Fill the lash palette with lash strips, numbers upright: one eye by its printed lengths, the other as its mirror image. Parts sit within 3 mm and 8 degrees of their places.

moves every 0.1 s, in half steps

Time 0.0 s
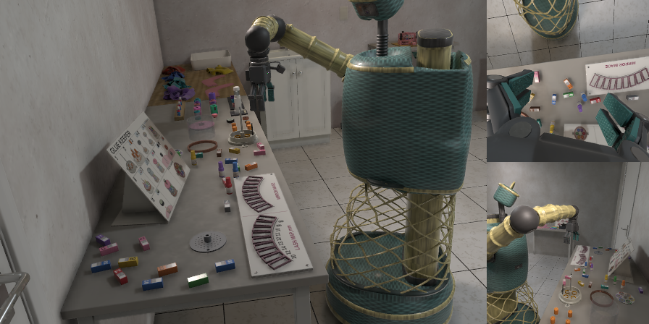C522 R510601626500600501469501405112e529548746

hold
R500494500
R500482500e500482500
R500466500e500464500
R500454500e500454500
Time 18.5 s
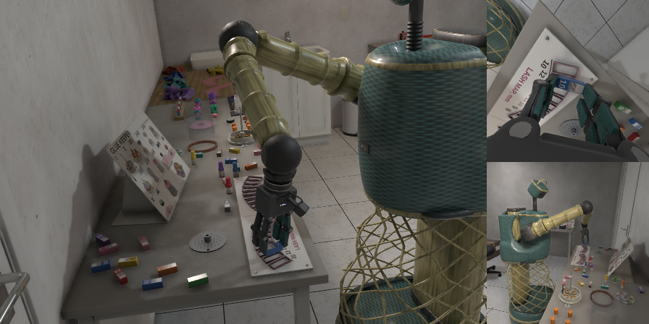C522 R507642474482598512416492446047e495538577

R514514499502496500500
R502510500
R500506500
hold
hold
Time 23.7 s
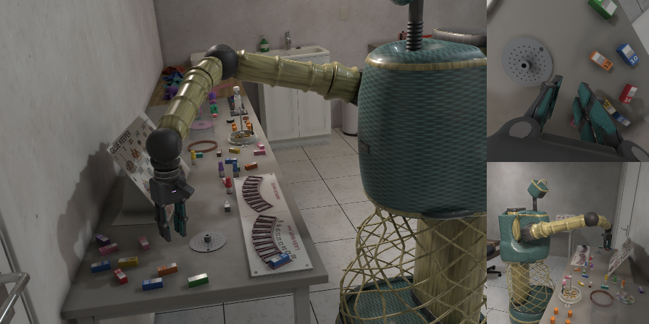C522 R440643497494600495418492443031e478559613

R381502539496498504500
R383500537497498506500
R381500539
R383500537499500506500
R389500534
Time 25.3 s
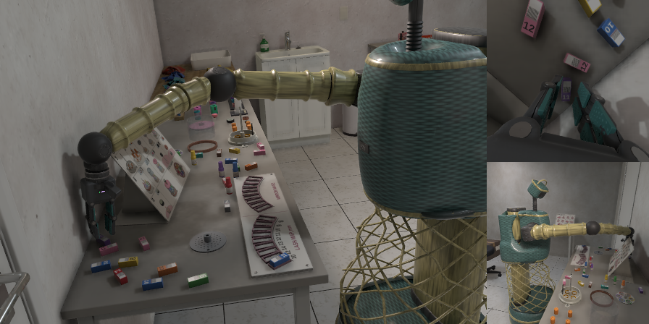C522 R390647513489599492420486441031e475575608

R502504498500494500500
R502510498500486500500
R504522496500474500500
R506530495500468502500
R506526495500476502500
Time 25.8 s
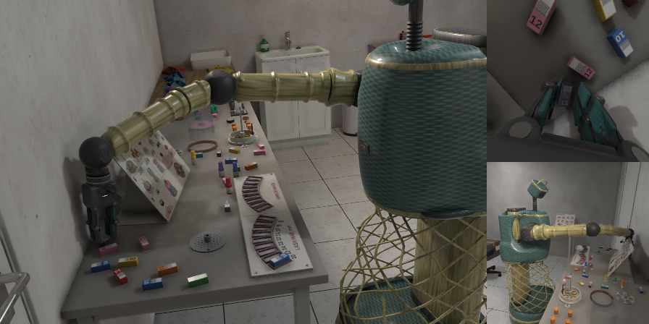C522 R391651512490599490432486428031e474578609

R502514498500488500500
R502504500
R502502500500500500482
R500500500
hold
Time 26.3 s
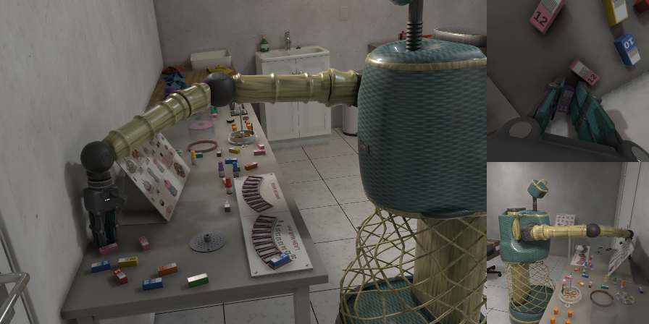C522 R391653511491599490435486425018e474579609

hold
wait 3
R502490500
R508478499500504500500
R526456499500516498500
R548438497500532496500e506438517
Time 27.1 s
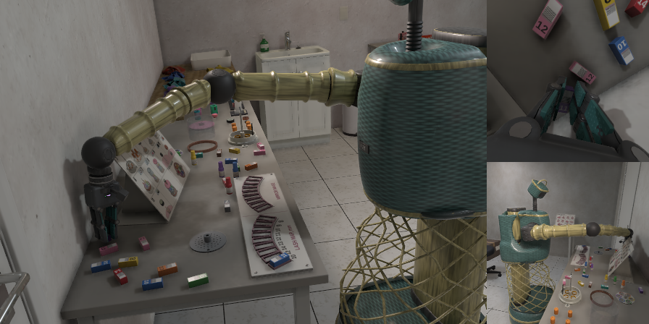C522 R394648511491599490431486429018e474575611

R576442494501550494500e514418521
R598454492503564494500e516418520
R608476491503570494500e516430518
R608492493503572494500e517440510
R608500493503572494500e518444502
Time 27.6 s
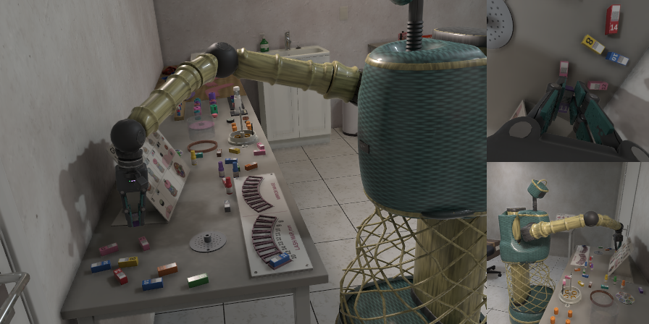C522 R418639510490599498403490478018e479555616

R612498492504574496500
R616498490504576498500
R618500491504578500500
R618500491504578502500
R622500491504580504500
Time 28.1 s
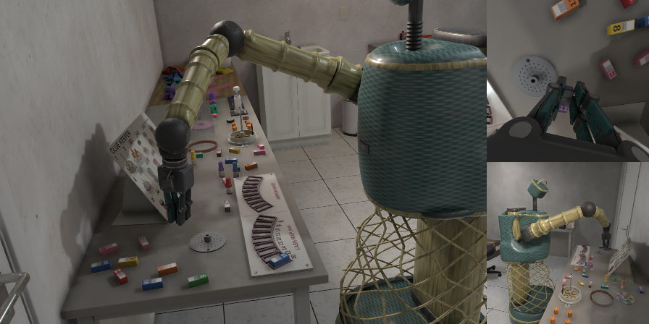C522 R449639508491599507413489548018e486538613

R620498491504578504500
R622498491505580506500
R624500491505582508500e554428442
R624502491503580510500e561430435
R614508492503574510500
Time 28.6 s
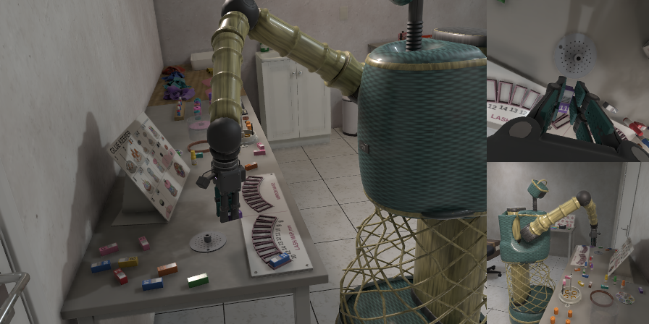C522 R482639506491598516470482594018e499519599

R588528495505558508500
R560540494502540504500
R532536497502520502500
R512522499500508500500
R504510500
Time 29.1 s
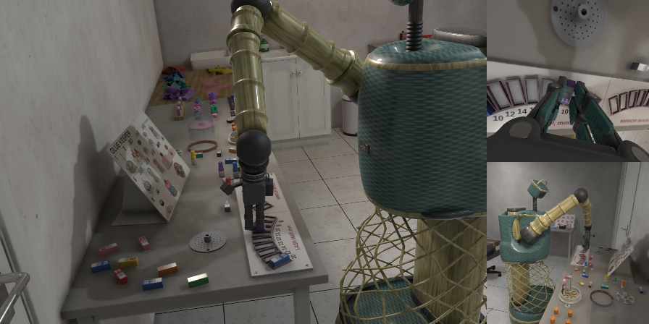C522 R496647505493597521503479598017e506515588

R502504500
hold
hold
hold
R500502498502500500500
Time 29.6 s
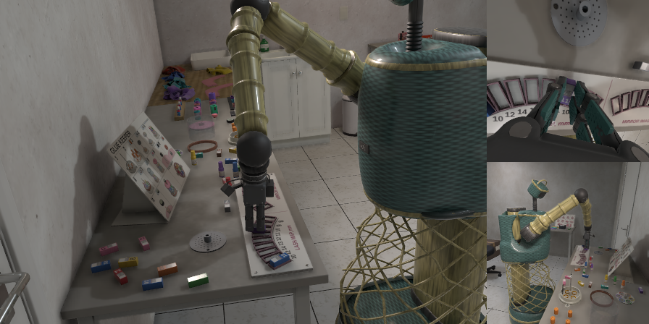C522 R497647505493598521503479598017e505515588

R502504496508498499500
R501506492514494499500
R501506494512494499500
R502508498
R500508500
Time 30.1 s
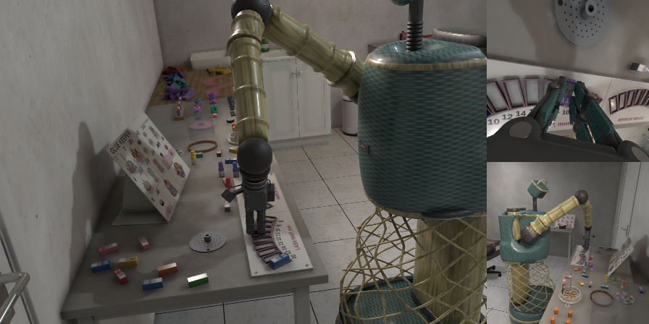C522 R497648504493596528500472596017e506518583

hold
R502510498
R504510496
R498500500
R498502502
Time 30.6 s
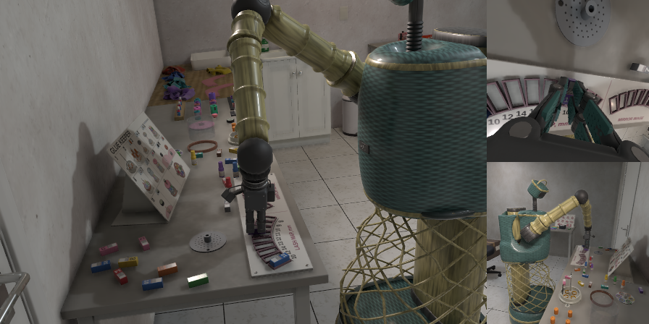C522 R497648504493596528500472596013e506518582

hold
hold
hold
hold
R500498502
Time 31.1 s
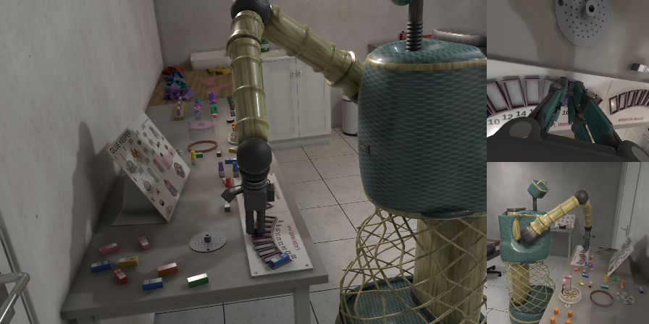C522 R497648504493596528500472596013e505518583

R500494502498500500540
R500486500498498500540
R500478500500494498540
R500480502497480494534
R498484504495466490500
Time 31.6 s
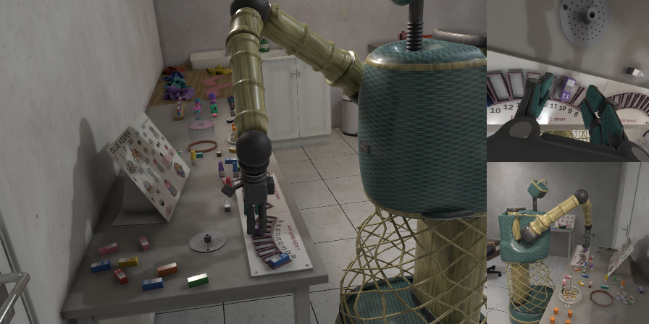C522 R497644504493597525488474596060e505517587

R499492508494448485500
R501498508492432483500
R501502508490424481500
R501498508490422483500
R503500510488422485500
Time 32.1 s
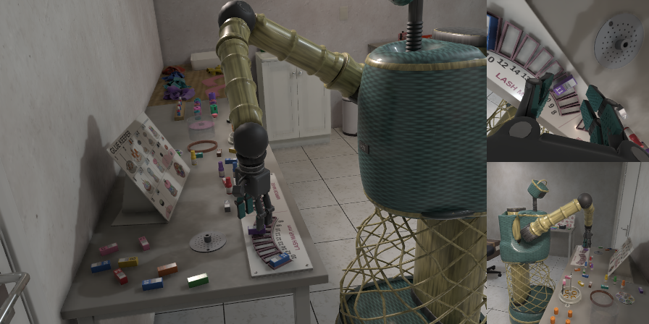C522 R497643507496599514428487568060e495525602

R503500508489422487500
R501500508489422489500
R501500508487422491500
R503498508487434493500
R503498506492448497500
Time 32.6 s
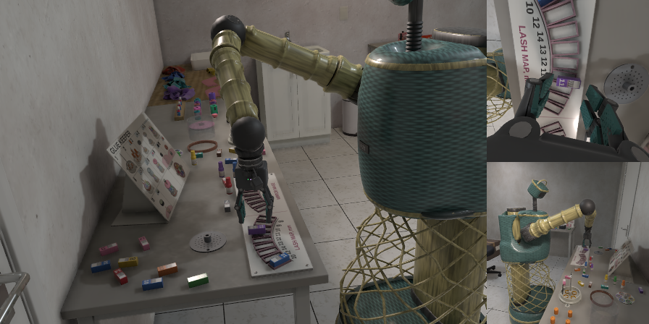C522 R497643509499600502400499507060e486536618

R500500502496468498500
R500502500498486498500
R500500500498494500500
hold
hold
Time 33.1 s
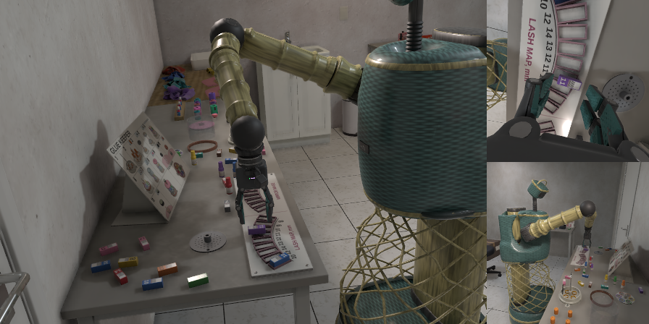C522 R497643509499600500400499495060e485538620

hold
R500506502
R501514506498502498500
R501526508
R499532508498502498500
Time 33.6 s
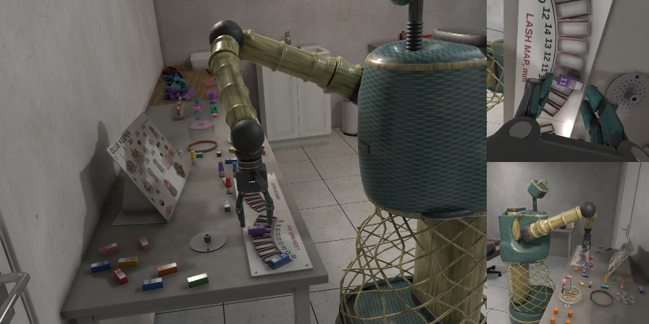C522 R497647510500600499400500497060e484540621

R500524502
R500512500
hold
hold
R500500500498500500482
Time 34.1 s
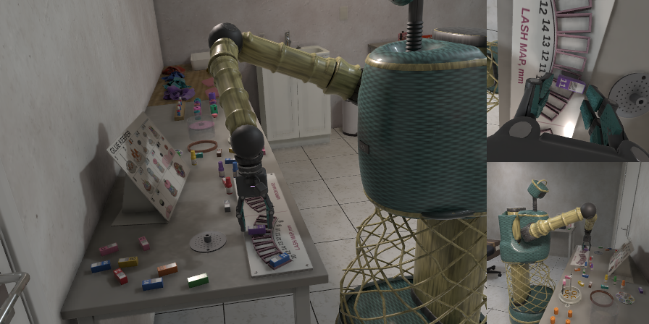C522 R497650511501600498400501497060e483542621

hold
R500500500500500500500
hold
hold
hold
R502492500
